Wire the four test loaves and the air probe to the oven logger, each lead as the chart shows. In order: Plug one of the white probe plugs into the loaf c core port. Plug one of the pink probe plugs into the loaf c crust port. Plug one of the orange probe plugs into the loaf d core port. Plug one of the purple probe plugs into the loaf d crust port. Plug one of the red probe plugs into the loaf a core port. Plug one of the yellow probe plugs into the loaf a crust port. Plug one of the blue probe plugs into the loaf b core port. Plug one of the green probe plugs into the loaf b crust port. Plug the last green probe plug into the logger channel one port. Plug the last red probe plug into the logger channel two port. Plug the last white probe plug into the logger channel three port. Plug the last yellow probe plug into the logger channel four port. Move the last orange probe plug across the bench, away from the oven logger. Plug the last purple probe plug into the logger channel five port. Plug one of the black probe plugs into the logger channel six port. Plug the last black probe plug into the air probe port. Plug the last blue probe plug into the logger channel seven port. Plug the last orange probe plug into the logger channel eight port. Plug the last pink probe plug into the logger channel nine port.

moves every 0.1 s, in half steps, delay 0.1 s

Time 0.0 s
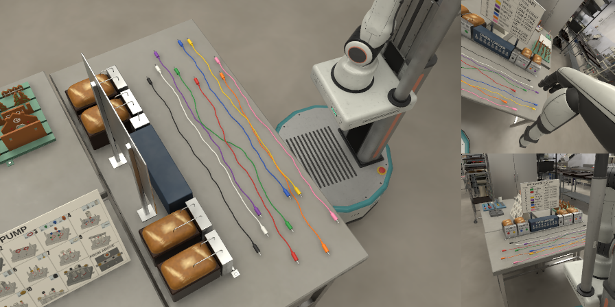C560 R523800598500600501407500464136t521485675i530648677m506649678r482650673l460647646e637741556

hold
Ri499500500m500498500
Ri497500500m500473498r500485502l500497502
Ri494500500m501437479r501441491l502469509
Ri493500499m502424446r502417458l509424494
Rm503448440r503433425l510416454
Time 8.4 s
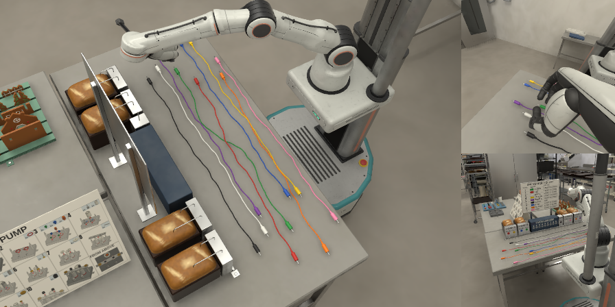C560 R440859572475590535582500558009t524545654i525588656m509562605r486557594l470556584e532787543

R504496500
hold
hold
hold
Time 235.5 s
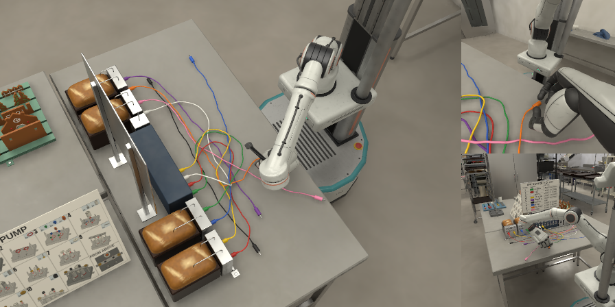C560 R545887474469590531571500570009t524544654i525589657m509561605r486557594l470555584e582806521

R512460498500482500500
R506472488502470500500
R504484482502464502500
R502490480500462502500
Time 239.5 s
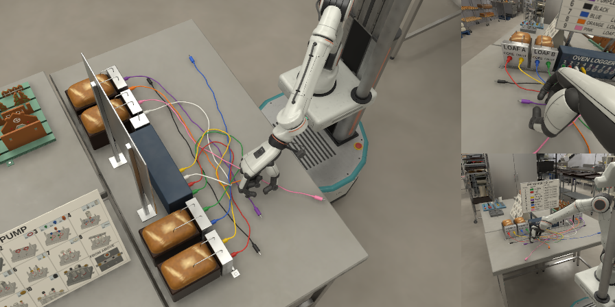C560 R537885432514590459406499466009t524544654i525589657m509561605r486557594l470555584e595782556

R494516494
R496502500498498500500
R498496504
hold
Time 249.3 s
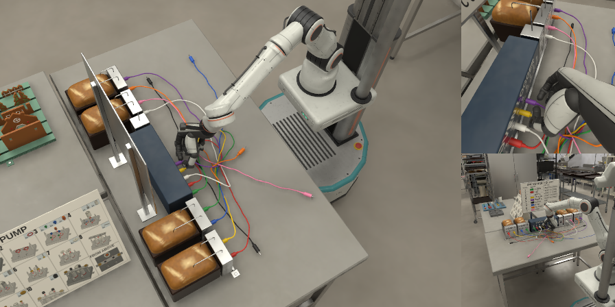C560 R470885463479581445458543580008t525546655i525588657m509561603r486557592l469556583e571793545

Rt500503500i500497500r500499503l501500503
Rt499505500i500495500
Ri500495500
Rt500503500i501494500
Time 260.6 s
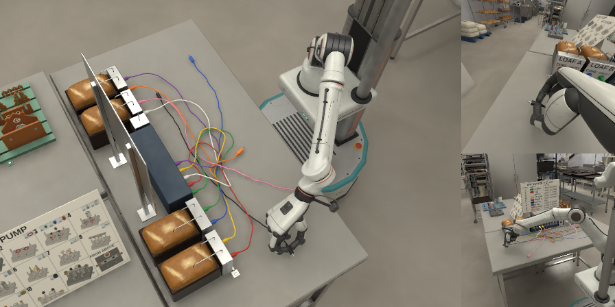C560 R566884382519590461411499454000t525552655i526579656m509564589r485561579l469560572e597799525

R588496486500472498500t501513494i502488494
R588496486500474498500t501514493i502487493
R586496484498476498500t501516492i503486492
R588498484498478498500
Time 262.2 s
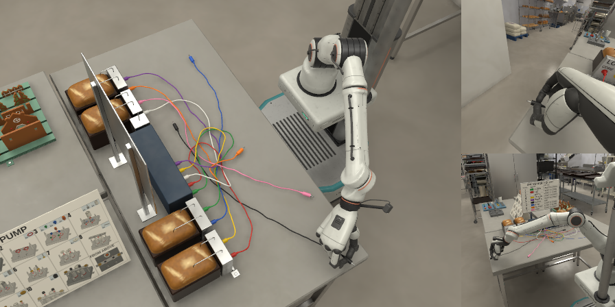C560 R606884375530590468428499431000t525552655i526579656m509564589r485561579l469560572e607801522

hold
hold
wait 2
R500496502
R498488502
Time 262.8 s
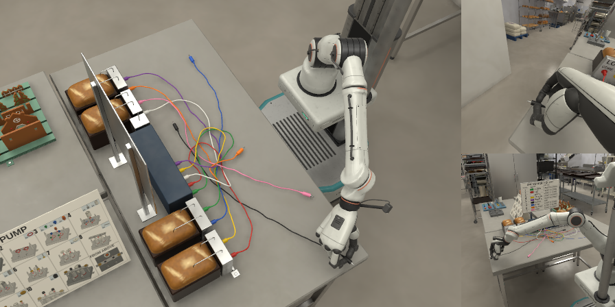C560 R605884375530590468428499431000t525552655i526579656m509564589r485561579l469560572e607801522

R494478502
R480468502
R462464501
R440462499
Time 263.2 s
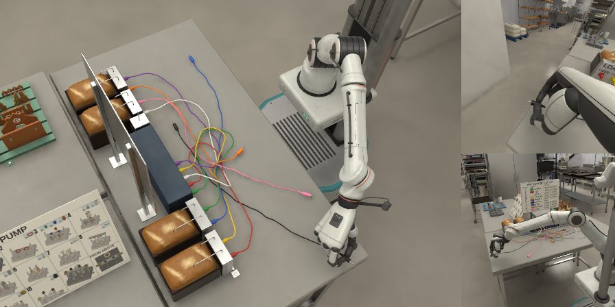C560 R599877375529590468427499431000t525552655i526579656m509564589r485561579l469560572e605800523

R424458498
R412456498t500508496i501493496
R408456498t500507497i501494497
R404458498
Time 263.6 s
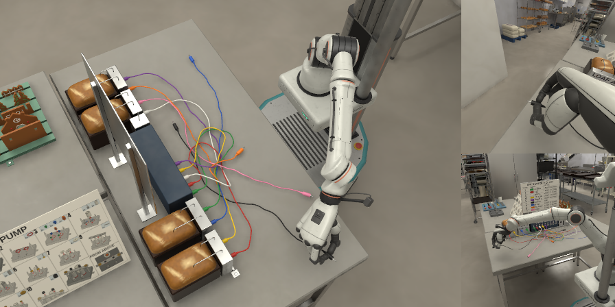C560 R582870374530590468428500431000t525552655i526579656m509564589r485561579l469560572e598800523

R402456496
R402456498
R404456500
R404460510498504500500
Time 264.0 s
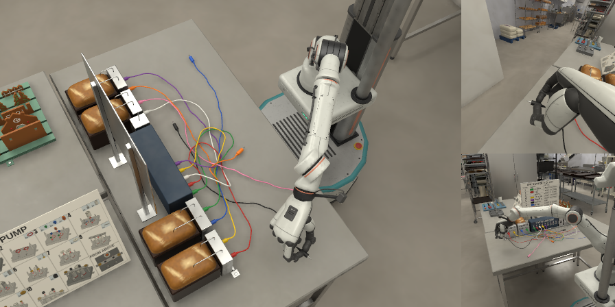C560 R558859373530590468427500431000t525552655i526579656m509564589r485561579l469560572e590805520

R404466522496510498500
R409474538496518496500
R413480552496526494500
R425490566496532492500t500508496i501493496
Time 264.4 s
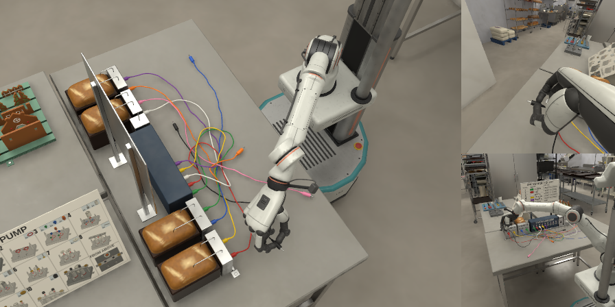C560 R538855382528588461418501443000t525552655i526579656m509564589r485561579l469560572e584802524

R434498577496534492500t501509495i502491495
R448506581498534492500t501511495i502490495
R456510581498536492500t501513494i502489494
R464512579498536490500t501514493i503487493
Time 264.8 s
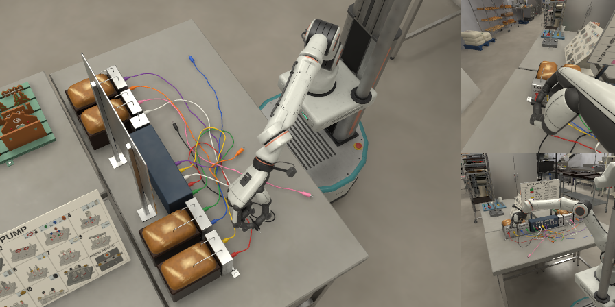C560 R526856398523584451406506467000t525552655i526579656m509564589r485561579l469560572e585793537

R466512577500534490500t501515492i503486492
R469512573500534492500
R469512571500534492500
R469510571498534490500
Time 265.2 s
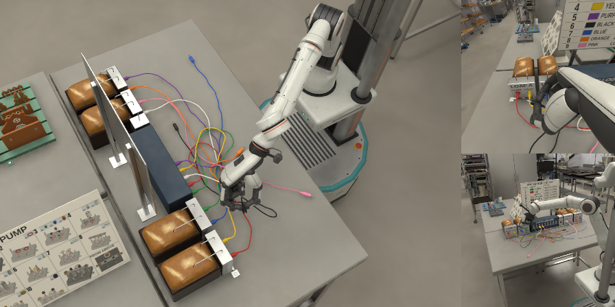C560 R518859414516581444401513491000t525553655i527579656m509564589r485561579l469560572e588787546

R469512571498536490500
R471512569500536490500
R471512567500534490500
R471510567500534492500
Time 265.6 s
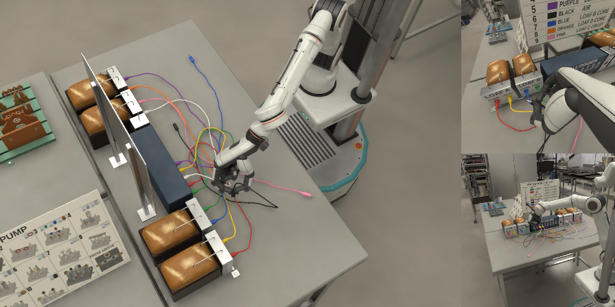C560 R511861428507579439404521517000t525553655i527579656m509564589r485561579l469560572e590784553

R471510567498534492500
R471510567498534490500
R469512569498536490500
R469512571498536490500
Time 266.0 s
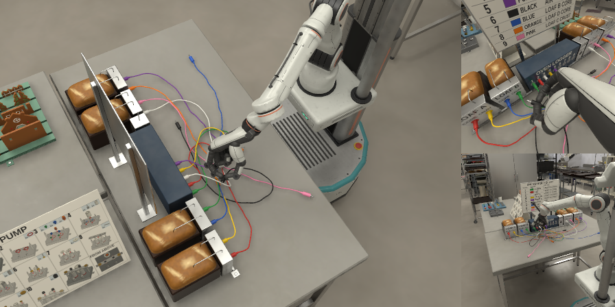C560 R503864442496577436413529541000t525553655i527579656m509564589r485561579l469560572e591782557

R469512571498534490500
R467514571498534490500
R465520573500536490500
R462524579498536490500
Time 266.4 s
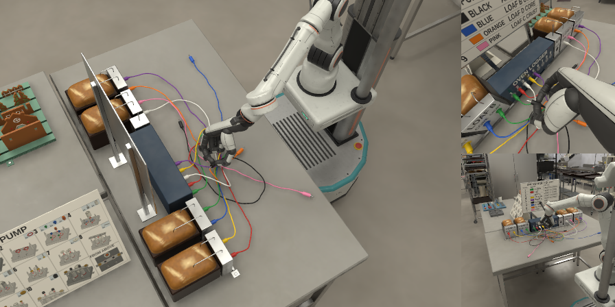C560 R496867456486576436427536558000t525553655i527579656m509564589r485561579l469560572e591781561

R460528581498534490500
R460536581498532490500
R459544573498530492500
R455546557500526494500
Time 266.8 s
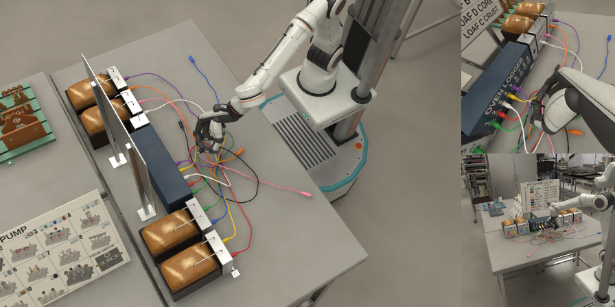C560 R486875473477576439446542573000t525553655i527579656m509564589r485561579l469560572e589781562

R453540533500518496500
R458530511500510498500
R468518495
R484506494502502500500
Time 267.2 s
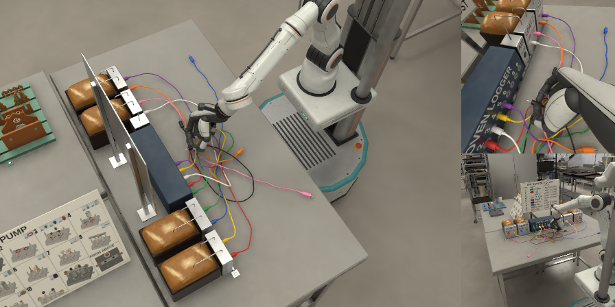C560 R477882476473576440453544577000t525553655i527579656m509564589r485561579l469560572e582784558

R496500498t501513494i502487493
Rt501511495i502488494
Rt500507497i501493496
Rt500506497
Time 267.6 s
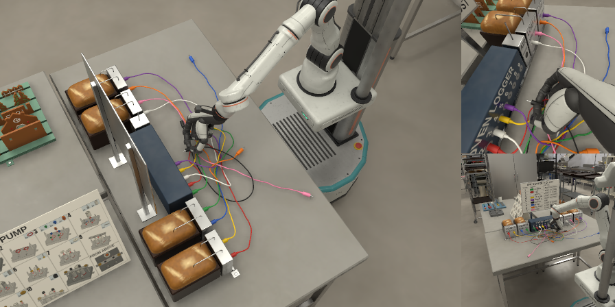C560 R476883476473576441454543577000t525552655i527579656m509564589r485561579l469560572e581784557

hold
hold
hold
R482496492506496492500
R462496485510492484500
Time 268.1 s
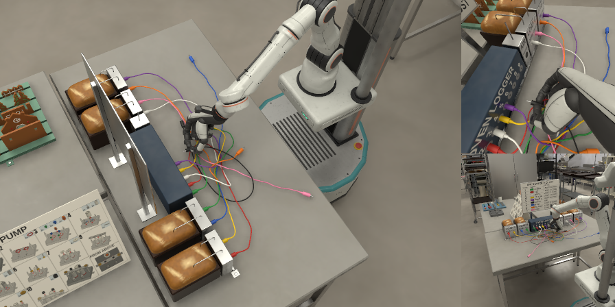C560 R476883476474577442454543578000t525552655i527578656m509564589r485561579l469560572e580786556

R456500481510492482500t500509496i501492496
R460498483508494486500t500510495i501491495
R472498487504496492500t501512494i502489494
R480498490t501513493i502488493
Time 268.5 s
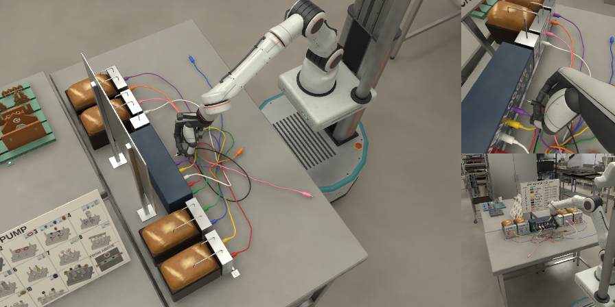C560 R467883472487584447455543578000t525552655i526578656m509564589r485561579l469560572e569792548

R486496492t502515493i503486492
R488498494t501510495i502490495
R492498496t500506497i501494497
R492498498
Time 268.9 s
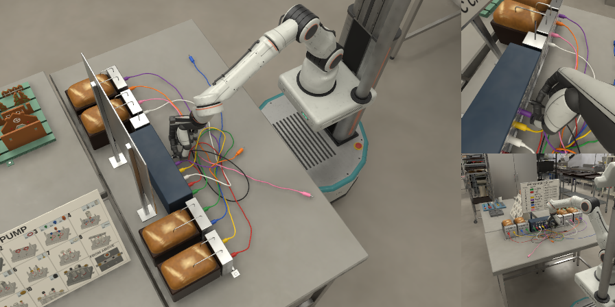C560 R464883470487584447455543578000t525552655i526578656m509564589r485561579l469560572e567794547

R492496498
R492498496
R492498496t501508497i502492496
R492498496t501510496i502490495
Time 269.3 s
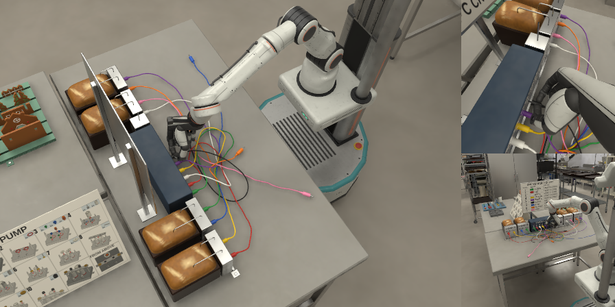C560 R462883469487584447455543578000t524552654i526579656m509564589r485561579l469560572e566795546

Rt502511495i502489494
Rt502513494i502488493
R498496500t503514493i503486492
Rt502515493
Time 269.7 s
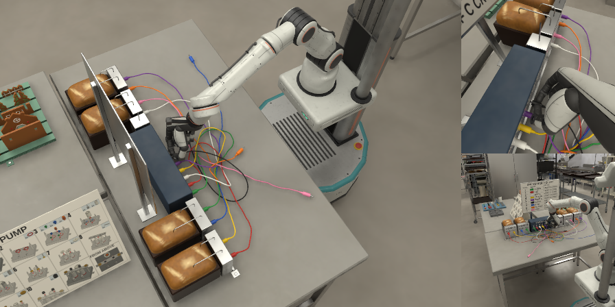C560 R462883469487583446455543578000t524552655i526579656m509564589r485561579l469560572e566796546

hold
Ri502485491
Rt502511495i502489494
R502498500t501504498i501496498
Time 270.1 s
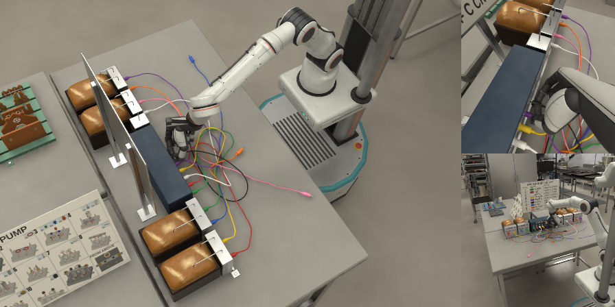C560 R462883469487583446455543578000t524553655i526579656m509564589r485561579l469560572e565796546

R504498502t501499500i501500500
R510498504498504504500t500498500i500501500
R516502508498506506500t500498500i500502500
R522504510496508506500t500498500i500503500
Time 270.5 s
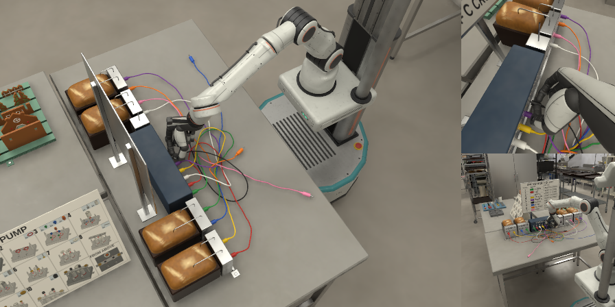C560 R463883469484583446456543579000t525551655i527580657m509564589r485561579l469560572e568794547

R520506508496508506500t499494500i499507499m500499503r500499502l500499502
R512504506i499506500m500499508
R504500504500502502500t500497500i499504500m500499508r500497508l501497507
Rt501500500m500500509r500498505l501499504
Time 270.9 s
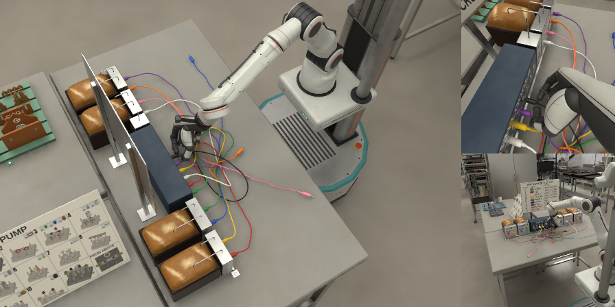C560 R466884470479581445458543580009t524545655i526587656m509563596r486559583l468558575e570792548

Rt500501500i499500500m500500508r501496506l501498507
Rt500501500m500499507r501497505l501499506
Rm500500503
Rt500503500i500497500m500500502r499501505l501500503
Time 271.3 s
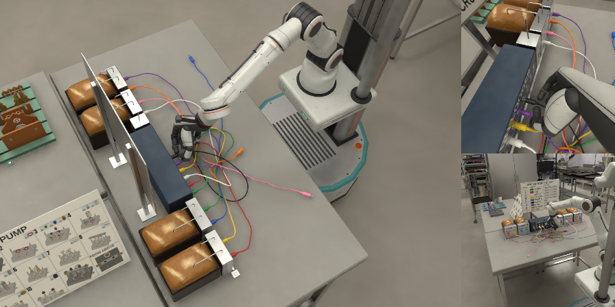C560 R466884470479581445458543580007t524546655i525587657m509562604r486555590l469556583e570792548

Rt500505500i501495500r499502503
Ri501495500
Rt500503500i501495500
Rt500503500i500495500
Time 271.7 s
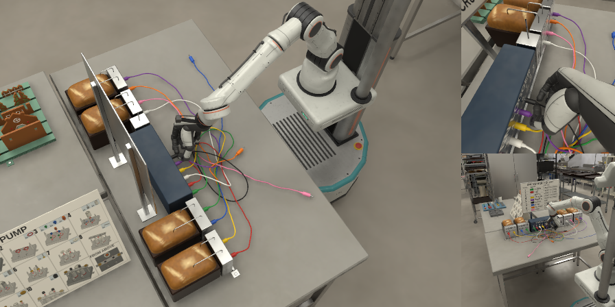C560 R466884470479581445458543580000t524551655i526582657m509562605r486557594l470556585e570792548

Rt500503500i500495500
Rt500504500i500495500
Rt500499500i500498500
Rt501503497i501496497m500500499r500500499l500500499
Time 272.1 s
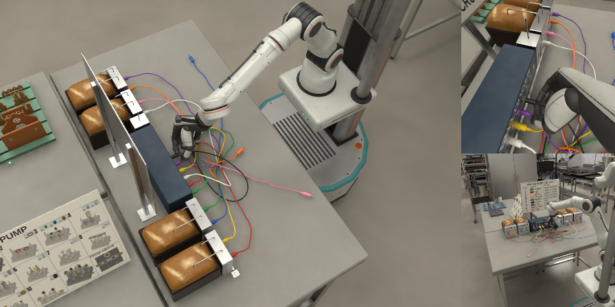C560 R466884470479581445458543580000t524553655i526578658m509562605r486557594l470556585e570792548

Rt501507496i501493495m500499495r500500496l500500496
R500498500t501511495i502491494l501500496
R496498500i502490495m500500495r500500496l501501496
R494496498t501506497i501494497m500500495r500500496l501501496
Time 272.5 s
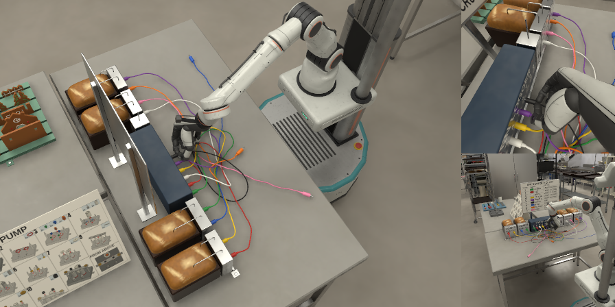C560 R466884470479581445458543580000t524554654i526577656m509561600r486557589l470556580e570792548

R490496496t501507497i501493497r500501496
R490496494t502509496i502491496m500500496r500501496l500501497
R488496494t502510495i502490495m500500496r500501496l500501497
R486494492t502512494i502488494m500500496r500501496l500501497
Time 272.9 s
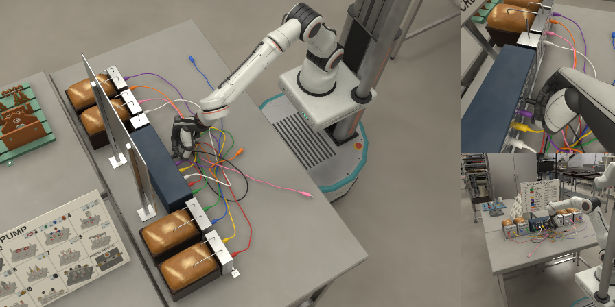C560 R465884470479581445458543580000t523554654i526577656m510562595r486557585l470558577e570793547

R486496492t503513493i503487493m500501496r500501497l500501497
R488496494t503514493i503486493r500502498l500501497
R492496496m500502498r499502498
R496494498m500502498
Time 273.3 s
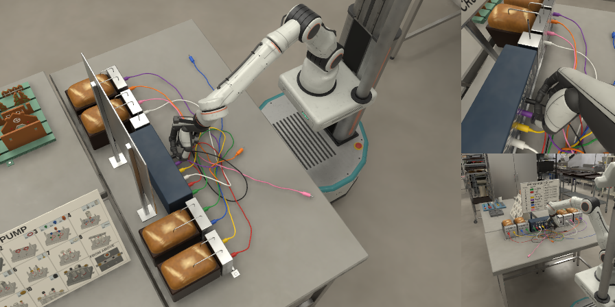C560 R464884470478581445459543580000t524554654i529577656m510563590r486559580l469559572e569793547

R500494500r499502499
R502494502
hold
hold
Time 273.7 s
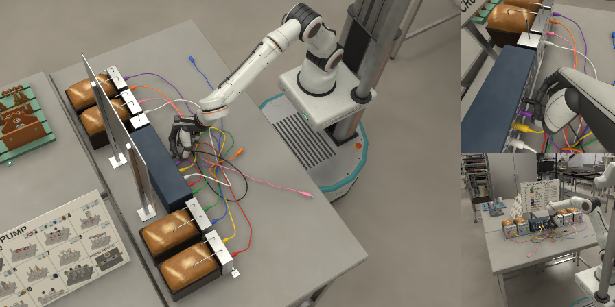C560 R465884470479581445458543580000t525554655i529577657m510564589r485561580l469559572e570793548

hold
Rt501513493i500487492m500499502l500500501
R500496500t500504497i499495496m499498507r500498505l500500504
Rt500495499i499508499m499498512r501495508l501497509
Rt500491500i498512500m500499513r500498507l502497510
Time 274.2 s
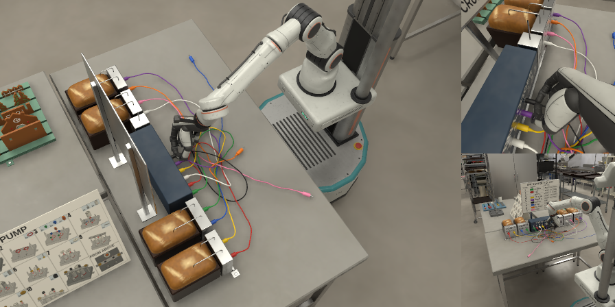C560 R464884470479581445458543580000t524553654i527578655m509562596r486558585l469558577e570793547

Rt500490501i497512501m500500508r500499504
Rt500495501i498506501r500500503l501499504
Ri500501500m500500502r500500503
Ri500499500r500500503
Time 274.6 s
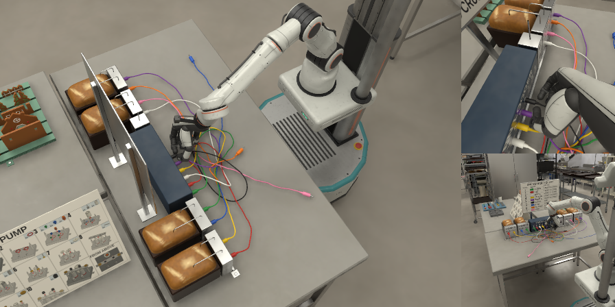C560 R465884470479581445458543580010t524544655i525589656m509562604r486557591l470555584e570793548

Rr500500503
hold
hold
hold
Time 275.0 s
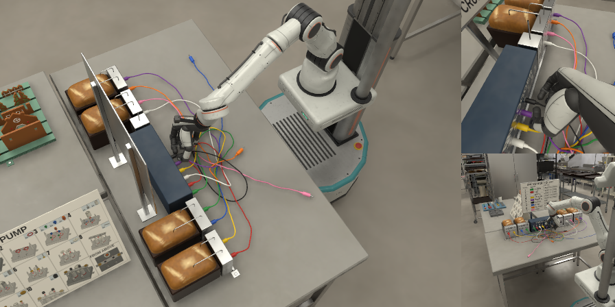C560 R465884470479581445458543580010t524544655i525589656m509562605r486557593l470555585e570793548

R502484510
R508468522
R521456534
R533454539
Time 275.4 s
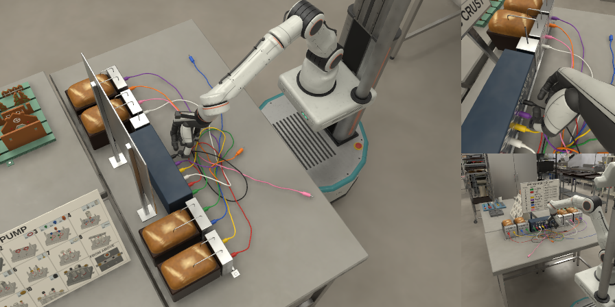C560 R467879474479581445458543580010t524545655i525589656m509562605r486557593l470555585e573790551

R549456543
R559462545
R561470541
R555478535
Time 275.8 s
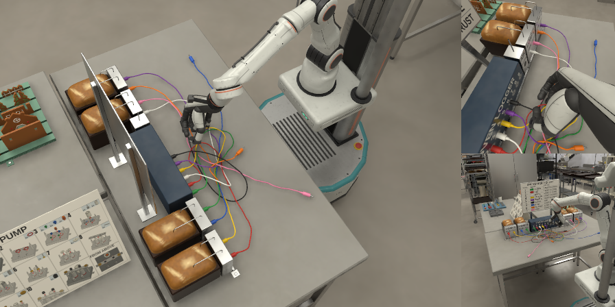C560 R478870483478580445458543580010t524545655i525589656m509562605r486557593l470555585e584782561

R543484525
R532488519
R520494512
hold
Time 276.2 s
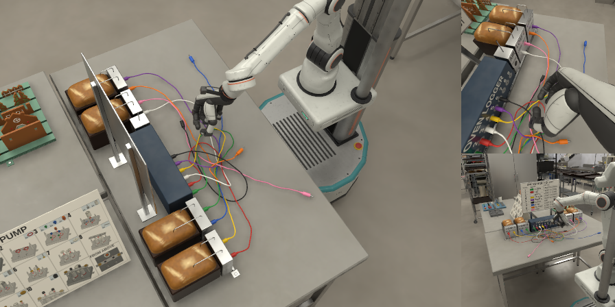C560 R486868487478581445458543580010t524545655i525589656m509562605r486557593l470555585e590780567

R500500502
hold
B500501500
B503509500
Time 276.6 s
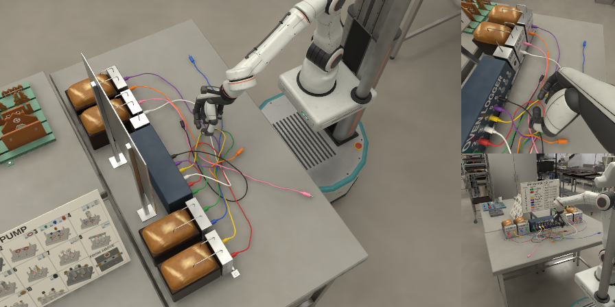C560 R486868487479581445458543580010t524545655i525589656m509562605r486557593l470555585e590780566

B507522500
B512536500
B515546500
B517551501
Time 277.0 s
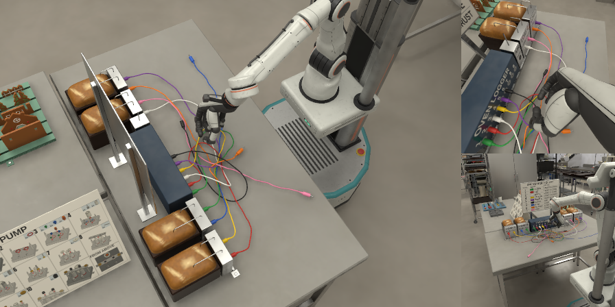C560 R489868469479581445458543580010t524545655i525589656m509562605r486557593l470555585e593780552

B516549501
B513540500
B508527500
B503512500
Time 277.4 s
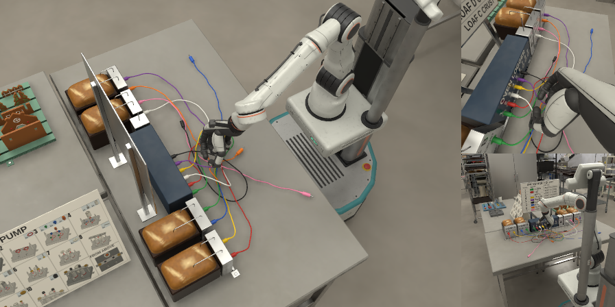C560 R493868453479581446458543580010t524545655i525589656m509562605r486557593l470555585e597780533

hold
hold
hold
hold
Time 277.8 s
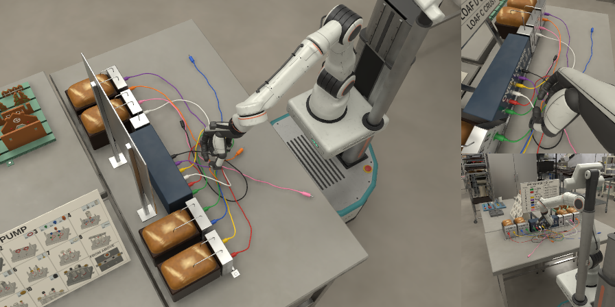C560 R493868453479581445458543580010t524545655i525589656m509562605r486557593l470555585e598780533

hold
hold
R490504520
R481508540502504500500
R477512552506516498500
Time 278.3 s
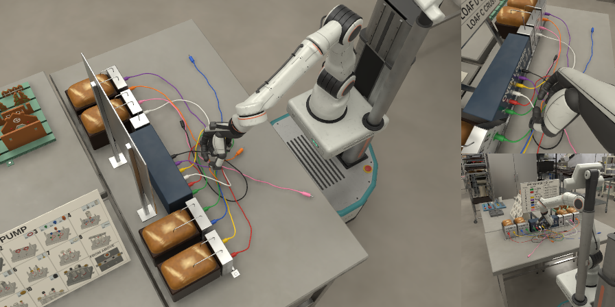C560 R492869456479581446458543580010t524545655i525589656m509562605r486557593l470555585e598780534

R477512550508528498500
R477512548512534498500
R481510542514536498500
R483510536512536498500
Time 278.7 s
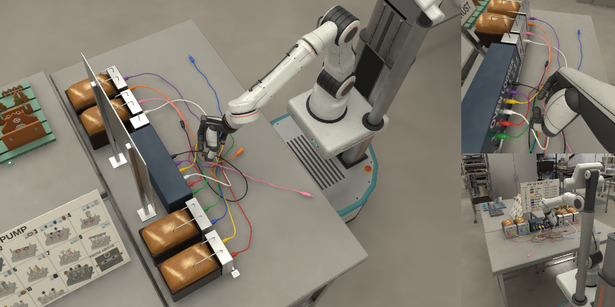C560 R486872469469586458479537591010t524545655i525589656m509562605r486557593l470555585e593782531

R483510534512536498500
R485508532514536498500
R485508530514536498500
R485510528514536498500
